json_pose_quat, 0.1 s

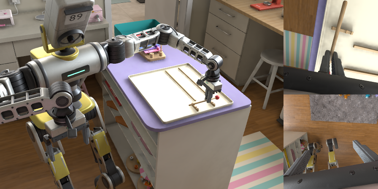R 363 -176 1018, 0 0 -100, 0 -100 0, 110. L 307 601 832, 0 0 -100, -97 25 0, 7. Base. Camera 1034 -448 1719, -62 53 -58, 63 77 2
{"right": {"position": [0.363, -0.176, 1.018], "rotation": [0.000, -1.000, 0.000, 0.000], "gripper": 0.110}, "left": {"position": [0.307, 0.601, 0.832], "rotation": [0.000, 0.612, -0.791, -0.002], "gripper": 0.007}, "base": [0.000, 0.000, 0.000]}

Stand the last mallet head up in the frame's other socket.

{"left": {"position": [0.294, 0.594, 0.861], "rotation": [-0.001, 0.652, -0.758, -0.003], "gripper": 0.000}}
